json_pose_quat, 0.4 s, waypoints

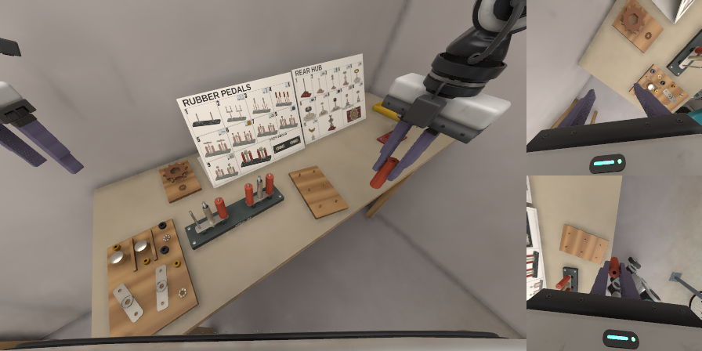R 402 -267 229, 0 0 -100, -85 -52 0, 22. L 434 453 228, 0 0 -100, -22 -97 0, 92. Base. Head -1 48. Camera 149 -1 498, 67 -1 -75, -2 -100 0
{"right": {"position": [0.402, -0.267, 0.229], "rotation": [0.000, 0.872, -0.490, -0.001], "gripper": 0.022}, "left": {"position": [0.434, 0.453, 0.228], "rotation": [0.002, -0.994, 0.113, 0.000], "gripper": 0.092}, "base": [0.000, 0.000, 0.000], "head": [-0.016, 0.842]}

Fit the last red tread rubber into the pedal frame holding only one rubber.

{"right": {"rotation": [0.000, 0.872, -0.490, 0.000], "gripper": 0.000}, "left": {"position": [0.433, 0.453, 0.228]}, "base": [-0.014, 0.000, 0.034]}
